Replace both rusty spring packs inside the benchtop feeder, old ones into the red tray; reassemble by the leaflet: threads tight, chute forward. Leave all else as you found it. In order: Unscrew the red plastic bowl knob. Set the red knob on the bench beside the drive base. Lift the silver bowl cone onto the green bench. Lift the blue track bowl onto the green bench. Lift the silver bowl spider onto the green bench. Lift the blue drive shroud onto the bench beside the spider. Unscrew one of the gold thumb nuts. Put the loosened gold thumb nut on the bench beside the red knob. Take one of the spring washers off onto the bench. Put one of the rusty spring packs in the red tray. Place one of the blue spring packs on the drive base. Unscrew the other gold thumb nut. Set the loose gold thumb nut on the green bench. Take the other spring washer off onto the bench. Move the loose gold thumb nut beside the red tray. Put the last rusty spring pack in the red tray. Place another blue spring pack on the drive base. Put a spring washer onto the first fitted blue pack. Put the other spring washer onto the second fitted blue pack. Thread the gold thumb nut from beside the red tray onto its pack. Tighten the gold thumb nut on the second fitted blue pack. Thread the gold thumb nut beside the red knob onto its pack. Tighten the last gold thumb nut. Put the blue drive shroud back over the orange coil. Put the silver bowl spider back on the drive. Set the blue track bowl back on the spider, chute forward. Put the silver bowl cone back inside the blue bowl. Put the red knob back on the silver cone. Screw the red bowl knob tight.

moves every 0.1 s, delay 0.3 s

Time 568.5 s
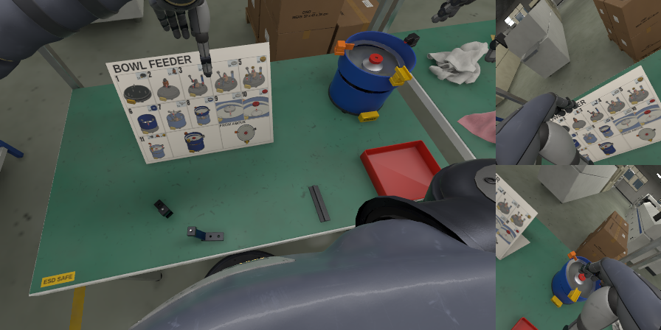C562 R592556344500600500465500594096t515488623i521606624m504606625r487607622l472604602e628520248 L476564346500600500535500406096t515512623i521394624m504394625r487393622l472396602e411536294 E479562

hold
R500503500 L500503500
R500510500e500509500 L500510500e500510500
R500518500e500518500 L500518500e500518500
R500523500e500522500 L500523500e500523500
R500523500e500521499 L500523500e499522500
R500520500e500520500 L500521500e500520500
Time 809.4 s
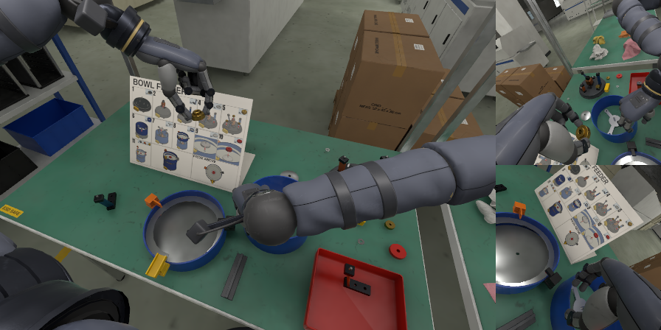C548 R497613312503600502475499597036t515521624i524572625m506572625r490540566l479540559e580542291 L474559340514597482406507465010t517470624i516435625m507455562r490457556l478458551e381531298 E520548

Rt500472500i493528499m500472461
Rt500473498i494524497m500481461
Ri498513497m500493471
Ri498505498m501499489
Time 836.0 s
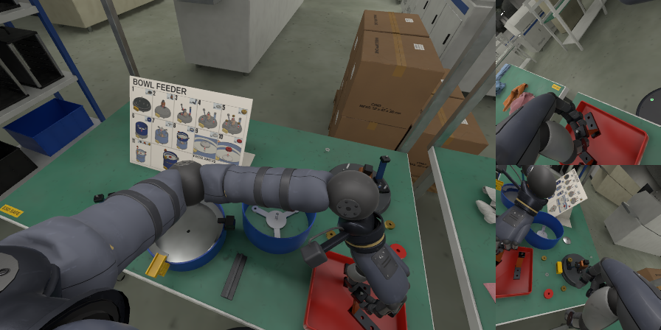C548 R608572286500600500443500582023t515521624i515574626m506544574r490540566l479540559e633547193 L551615274500600500436500577014t515468624i523439625m507438624r490457556l478458551e467590320 E520548

L500524500
L500518500
L500512500t504480493i499511496m499510496
L500506500t501493498i500504499m499503499
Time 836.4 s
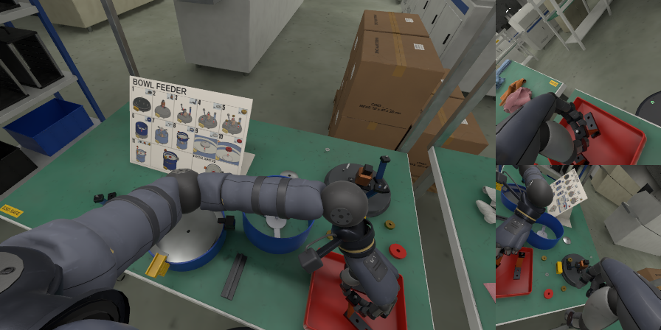C548 R608572286500600500443500582023t515521624i515574626m506544574r490540566l479540559e633547193 L551624274499600496433502574014t515468624i523439625m507438624r490457556l478458551e464595318 E520548

L500501500t500501500i500499500m500499500
Lt499502500i499498500m500498500
Lt500503500i499497500m501497500
Lt500503500i500496500m500496500
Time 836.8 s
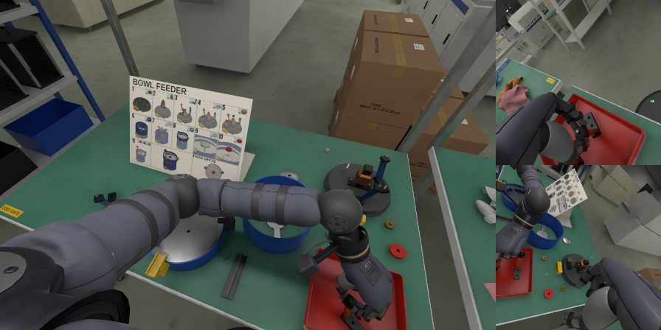C548 R608572286500600500443500582023t515521624i515574626m506544574r490540566l479540559e633547193 L551628274499600496433502574017t515469624i524438626m507437625r490457556l478458551e463596317 E520548

L500498500t500509500i500491500m500492500r500502504l500501501
L500493500t500507500r500501503l500502505
L499486500m499496500r500502507l500501504
L499479500l500501503
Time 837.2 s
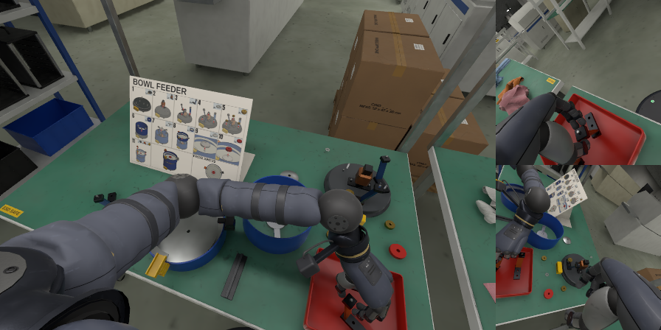C548 R608572286500600500443500582023t515521624i515574626m506544574r490540566l479540559e633547193 L551627274499600496433502574026t515474624i523433626m507432625r490458557l478459551e463596317 E520548

L500476500r500500504l501502503
L500483499m500499500r500500502l501501503
Lr500500502
hold
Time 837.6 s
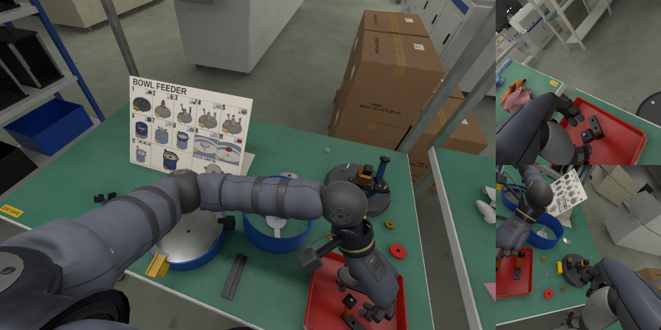C548 R608572286500600500443500582023t515521624i515574626m506544574r490540566l479540559e633547193 L551619274499600496433502574036t515478624i523428626m506428625r490459563l478461556e465593319 E520548

Lr500500502l500500502
L500497500
L499481501l500500501
L496461502500498500500
L491445504500495500500
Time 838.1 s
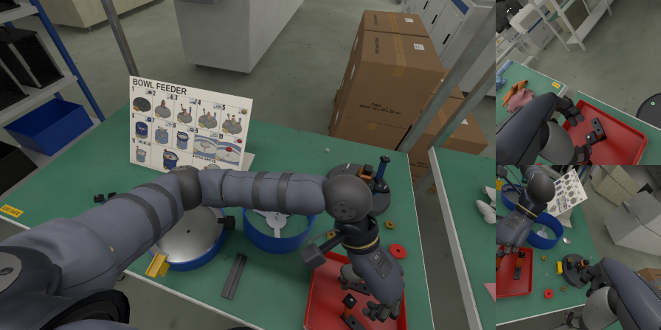C548 R608572286500600500443500582023t515521624i515574626m506544574r490540566l479540559e633547193 L550618274499600496433502574037t515479624i523427626m506427625r490459566l479461559e465592319 E520548

L485438506500493500500
L478437509500490500500
L472440511500486500500
L465444514500483501500
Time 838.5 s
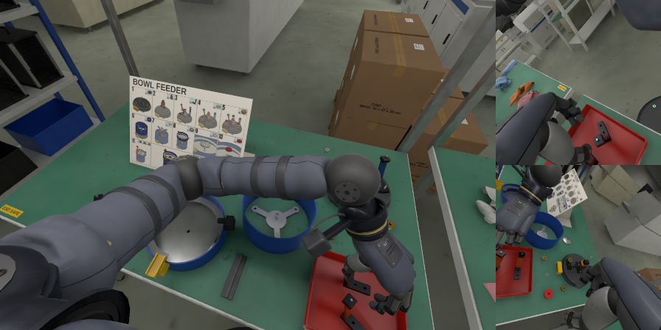C548 R608572286500600500443500582023t515521624i515574626m506544574r490540566l479540559e633547193 L548600275499600496430502571037t515479624i523427626m506427625r490459566l479461560e466582324 E520548

L460448516500480501500
L456452518500478501500
L452456520500476501500
L448461521500475501500
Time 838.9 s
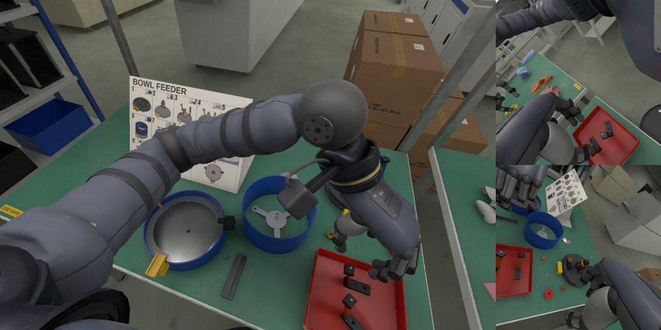C548 R608572286500600500443500582023t515521624i515574626m506544574r490540566l479540559e633547193 L535574280500600497416502554037t515479624i523427626m506427625r490459566l479461560e457569331 E520548

L445465522500473501500
L443470523500472501500
L441474524500471501500
L439479525500470501500
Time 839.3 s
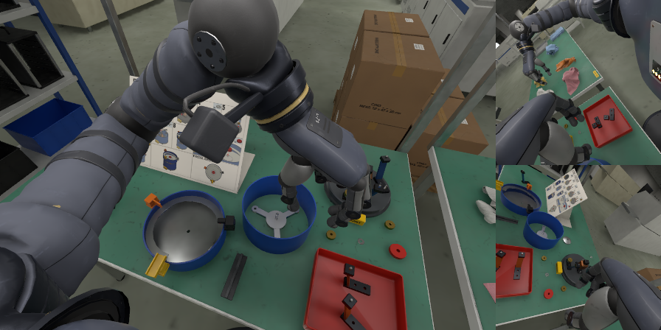C548 R608572286500600500443500582023t515521624i515574626m506544574r490540566l479540559e633547193 L514556289501600497402502521037t515479624i523427626m506427625r490459566l479461560e436556334 E520548

L438484526500469501500
L437489526500469501500
L437493526500469501500
L437498526500468502500
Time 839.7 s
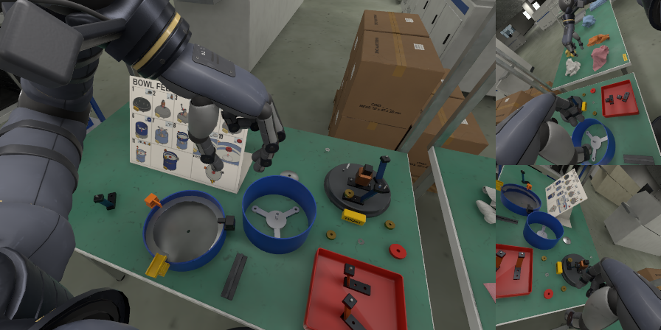C548 R608572286500600500443500582023t515521624i515574626m506544574r490540566l479540559e633547193 L489546299502600498403502477037t515479624i523427626m506427625r490459566l479461560e407549324 E520548

L438502525500469502500
L448505521500475501500e444484417
L460507516500480501500e457473413
L466507514500483501500e473474425
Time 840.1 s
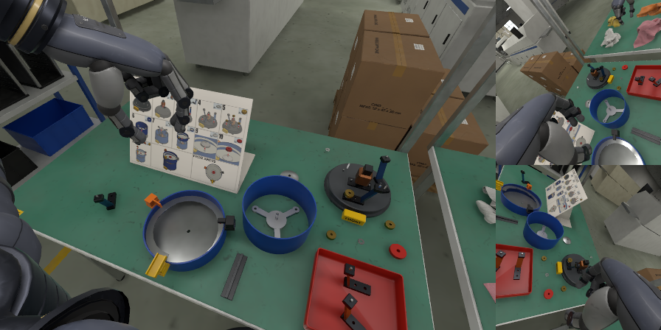C548 R608572286500600500443500582023t515521624i515574626m506544574r490540566l479540559e633547193 L462543310502600499423501436037t515479624i523427626m506427625r490459566l479461560e380548300 E520548

L463510516500481501500e484479432
L453517520501476500500e492483430
L445525523501473501500
L443532522500473501500
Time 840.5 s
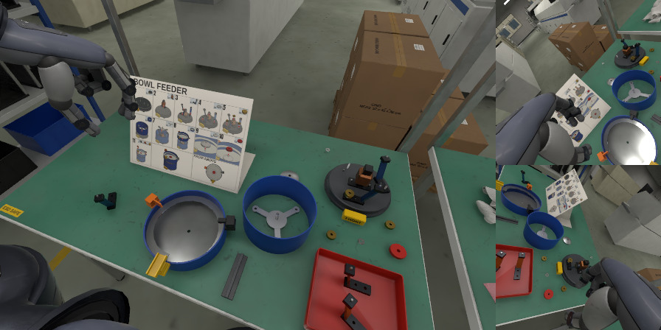C548 R608572286500600500443500582023t515521624i515574626m506544574r490540566l479540559e633547193 L444546318501600499446500416037t515479624i523427626m506427625r490459566l479461560e366538267 E520548

L447537521500474500500
L452543520501475501500
L457549519501477501500
L462554516500481501500e502496494
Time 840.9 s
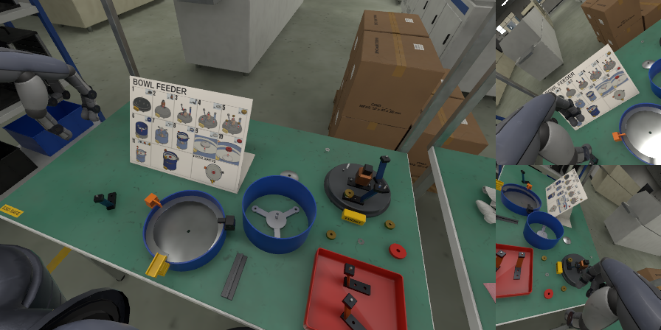C548 R608572286500600500443500582023t515521624i515574626m506544574r490540566l479540559e633547193 L422558327501600499482499402037t515479624i523427626m506427625r490459566l479461560e366533244 E520548

L467558514500484501500e500500504
L473562512500486501500e498501510
R500500500 L479565509501489501500e497504514
L486566507501492501500e496507519
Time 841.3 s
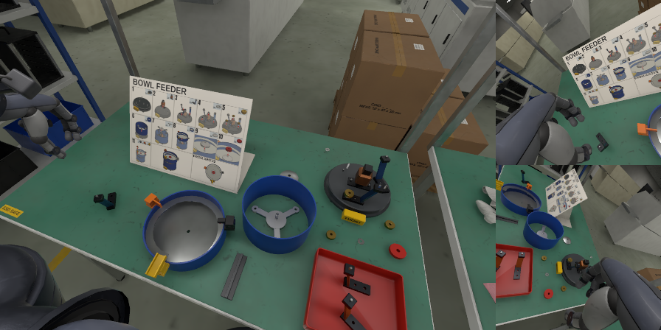C548 R608572286500600500443500582023t515521624i515574626m506544574r490540566l479540559e633547193 L403579334501600499513499401037t515479624i523427626m506427625r490459566l479461560e367531239 E520548

L491564505500495501500e495512522
L495557503500497501500
L498544502
L500523500
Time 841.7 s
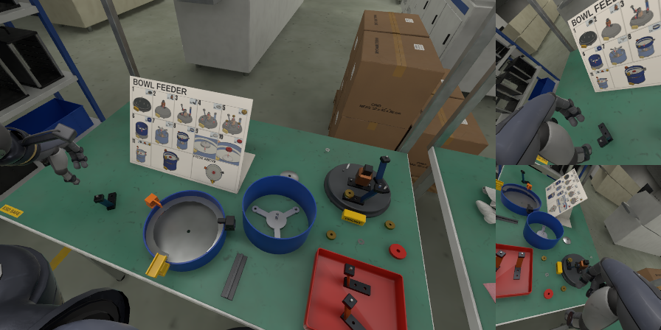C548 R608572286500600500443500582023t515521624i515574626m506544574r490540566l479540559e633547193 L395607338501600500528499404037t515479624i523427626m506427625r490459566l479461560e366534247 E520548

hold
hold
L501499500
L500503501
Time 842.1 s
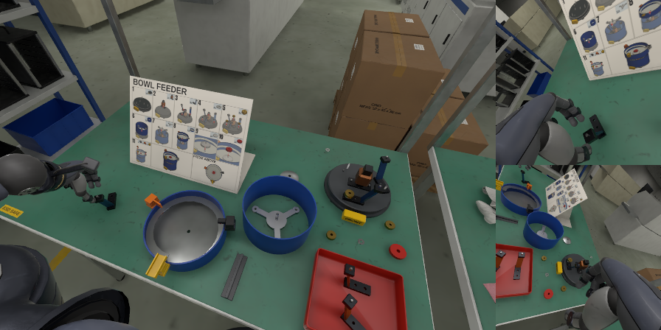C548 R608572286500600499443500582023t515521624i515574626m506544574r490540566l479540559e633547192 L394622338500600500530500405037t515479624i523427626m506427625r490459566l479461560e365537251 E520548

L499512502
L499518501
L499516500
L500511500
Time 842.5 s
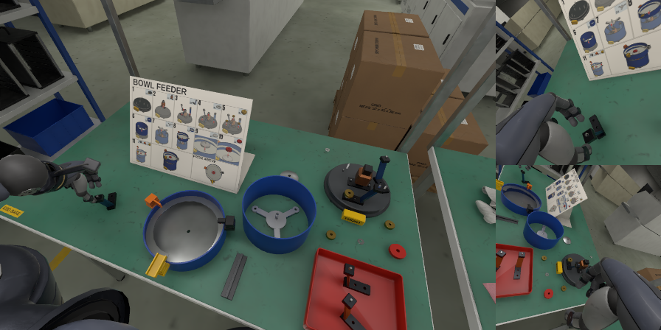C548 R608572286500600500443500582023t515521624i515574626m506544574r490540566l479540559e633547193 L394623338500600500530500405037t515479624i523427626m506427625r490459566l479461560e365538253 E520548

L500505500
hold
hold
Lt500495500i500505500m500504500
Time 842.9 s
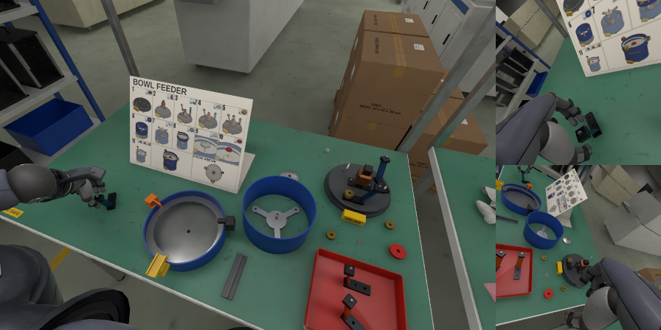C548 R608572286500600500443500582023t515521624i515574626m506544574r490540566l479540559e633547193 L393629338500600500530500405037t515479624i523427626m506427625r490459566l479461560e365539255 E520548

hold
Li500506500m500504500
Lt500496500i500506500m500504500
Li500506500m500504500
Lt500496500i500506500m500504500
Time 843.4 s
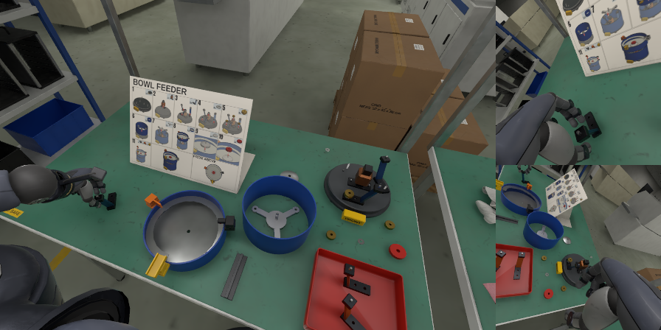C548 R608572286500600500443500582023t515521624i515574626m506544574r490540566l479540559e633547193 L393629338500600500530500405029t515475624i523432626m506431625r490459566l479461560e365539255 E520548

Lt500496500i500506500m500504500
Lt500496500i500504500m500504500
Lt500501500i500501499m500504500
Li500500499m500504500
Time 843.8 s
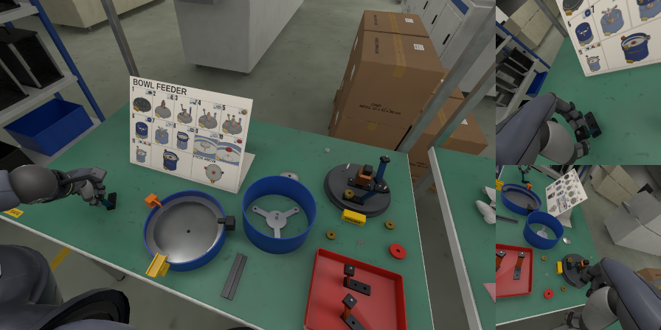C548 R608572286500600500443500582023t515521624i515574626m506544574r490540566l479540559e633547193 L393629338500600500530500405020t515471624i523438626m506435625r490459566l479461560e365539255 E520548

Lt501496499i500504499m500501500
Lt502483496i499509498m500504498r500500498l500500498
Lt503473491i498514496m499508496r500500497l501500497
L500498500t503470488i497516494m499512494
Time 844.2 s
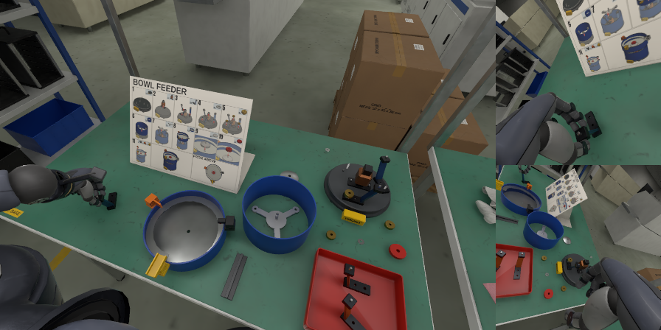C548 R608572286500600500443500582023t515521624i515574626m506544574r490540566l479540559e633547193 L393629338500600500530500405019t515473625i524439625m506439625r490459566l479461560e365539255 E520548

L500494500t503472489r500500497l501499497
L500485500t504472489i497517493m499513494r500500497
L501473500l500500498
L506461500r500500497l500500498
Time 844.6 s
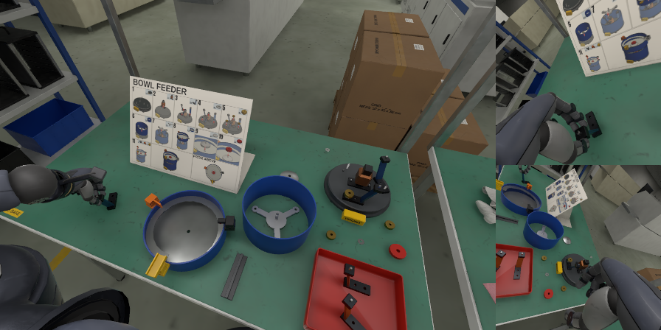C548 R608572286500600500443500582023t515521624i515574626m506544574r490540566l479540559e633547193 L393629338500600500530500405014t514469624i524440626m506439625r490459564l479461557e365539255 E520548

L514450502500502500500e501493486
L524445504500505500500m500513494r500500497l500499498e500497490
L537447506500508500500
L548453508500509500500r500499498l500499498
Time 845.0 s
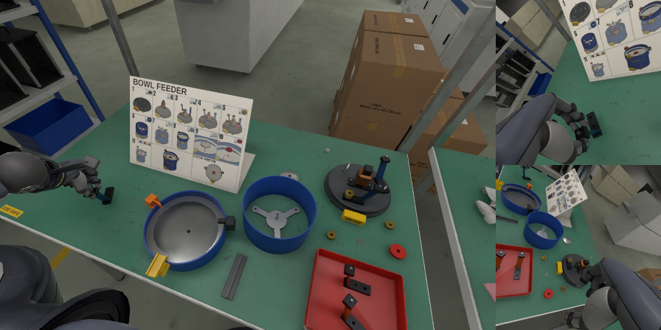C548 R608572286500600500443500582023t515521624i515574626m506544574r490540566l479540559e633547193 L395616339500600500530500405014t514469624i525441626m505439625r490459560l479461554e366535250 E520548

L556461510500511500500
L561469510499512499500
L564476511499512499500t505472489r499499499l500499499
L565482511500513500500
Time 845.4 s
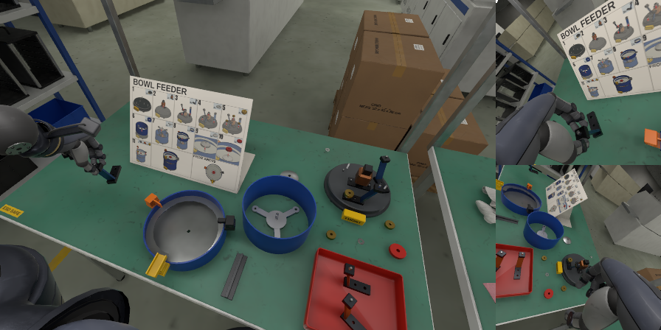C548 R608572286500600500443500582023t515521624i515574626m506544574r490540566l479540559e633547193 L412594342499600500518500402014t514469624i526441626m506439625r490459558l479459552e365537257 E520548

L566486511500513500500
L568489511500513500500i495517493r500499499
L569493511500513500500e540520569
L569496511500513500500e545514562
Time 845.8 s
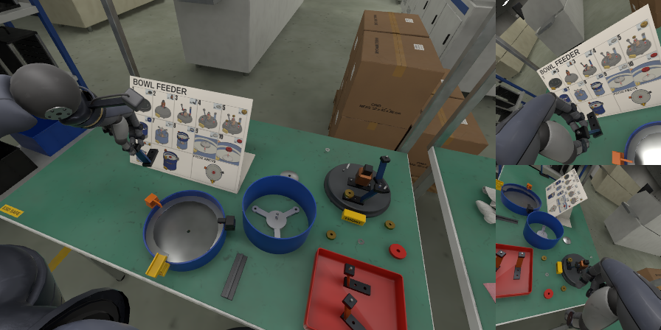C548 R608572286500600500443500582023t515521624i515574626m506544574r490540566l479540559e633547193 L440584346500600500499500400014t514469624i526441626m506439625r490458557l478458551e371546285 E520548

L569498511500513500500
L569500510500513500500
L568503511500513499500
L568505511500513499500
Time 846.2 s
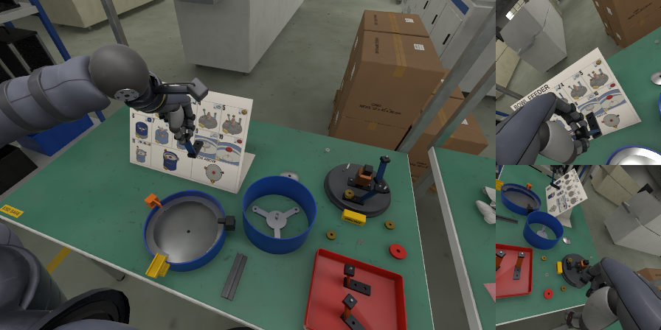C548 R608572286500600500443500582023t515521624i515574626m506544574r490540566l479540559e633547193 L469581350499600499480499402014t514469624i524441626m506439625r490457556l478458551e391554312 E520548

L568507510500513500500
L568508510501514500500e554505522
L567510511501514499500e554502517
L567512511501513499500e553505512
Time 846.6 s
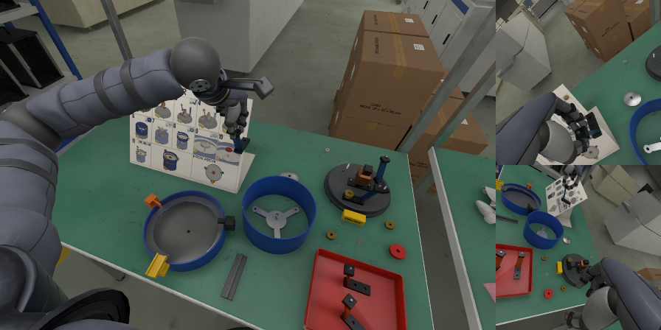C548 R608572286500600500443500582023t515521624i515574626m506544574r490540566l479540559e633547193 L499583355499600498462498408014t514469624i524441626m506439625r490457556l478458551e416558328 E520548

L566515511500512499500e555507508
L566517511500512499500e555505504
L565520511501513499500e555505500
L564523511501513499500e555506495
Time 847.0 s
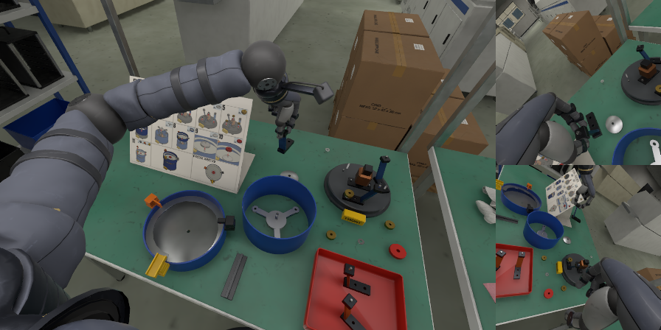C548 R608572286500600500443500582023t515521624i515574626m506544574r490540566l479540559e633547193 L528588359498600498444497417014t514469624i524441626m506439625r490457556l478458551e440560333 E520548

L561528511501512499500e554509490
L553532510501510499500e550510487
L539534507501507499500e537511487
L523529505501504499500
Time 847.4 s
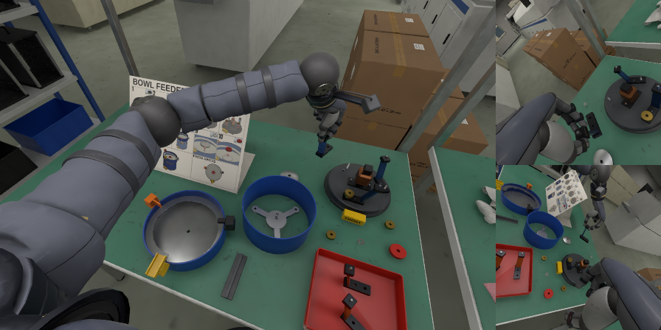C548 R608572286500600500443500582023t515521624i515574626m506544574r490540566l479540559e633547193 L556597364497600498430497429014t514469624i524441626m506439625r490457556l478458551e465562331 E520548

L509517503
hold
hold
hold
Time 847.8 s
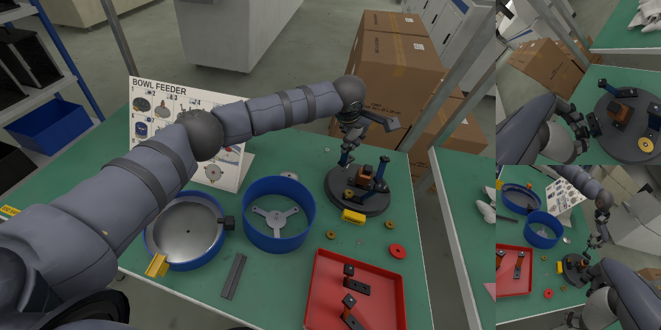C548 R608572286500600499443500582023t515521624i515574626m506544574r490540566l479540559e632547193 L571610366497600498423496436014t514469624i524441626m506439625r490457556l478458551e477565327 E520548

L499500501500500499500
hold
L499501499501500499500
L499502498501499498500
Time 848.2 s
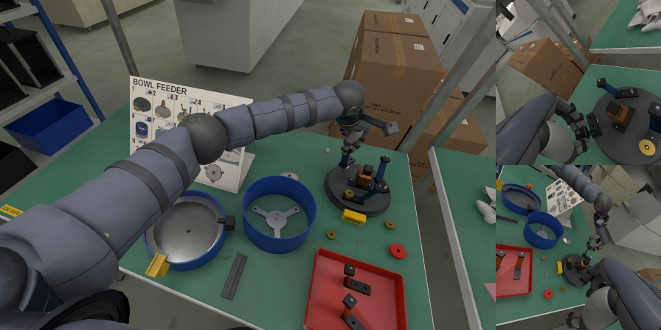C548 R608572286500600500443500582023t515521624i515574626m506544574r490540566l479540559e633547193 L571610366498600499423498436014t514469624i524441626m506439625r490457556l478458551e477566327 E520548

L499504498501498497500
L499504498500498496500
L499503499
L499500500500499499500
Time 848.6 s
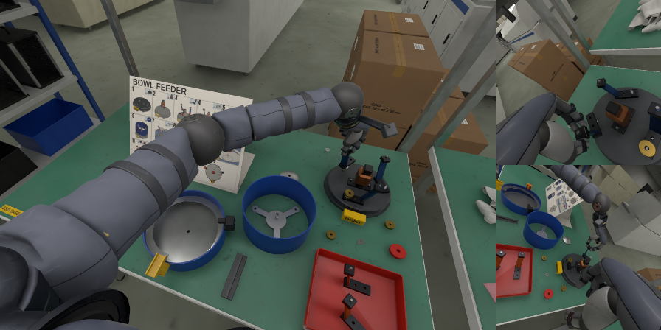C548 R608572286500600500443500582023t515521624i515574626m506544574r490540566l479540559e633547193 L571611366500600500424500435014t514469624i524441626m506439625r490457556l478458551e475567327 E520548

hold
hold
Lt505472489i496519492m500512494
hold
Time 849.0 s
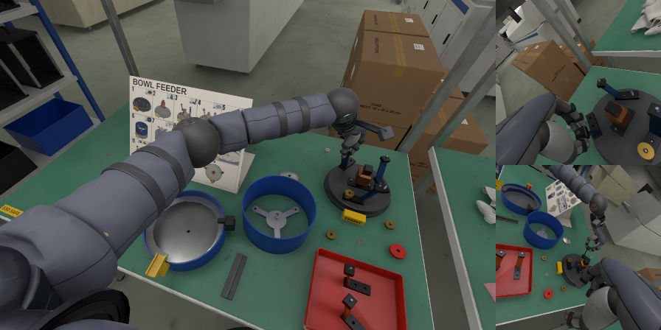C548 R608572286500600500443500582023t515521624i515574626m506544574r490540566l479540559e633547193 L571612366503600500425502434014t514469624i524441626m506439625r490457556l478458551e473568327 E520548

hold
L499500500
hold
Lm499510495
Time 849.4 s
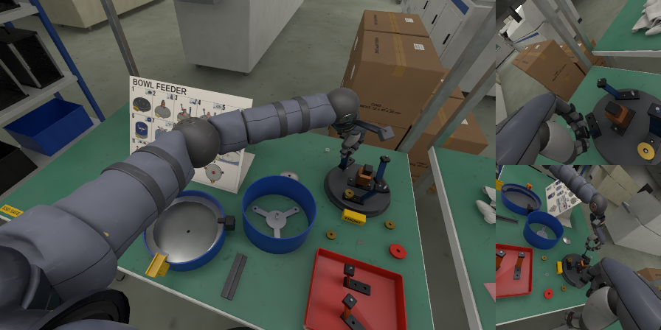C548 R608572286500600500443500582023t515521624i515574626m506544574r490540566l479540559e633547193 L571612366503600500425502434014t515469624i522440626m507440624r490457556l478458551e473568328 E520548

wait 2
L500500500500502500500
L501500499500506501500
L501501498500507501500
L501502499
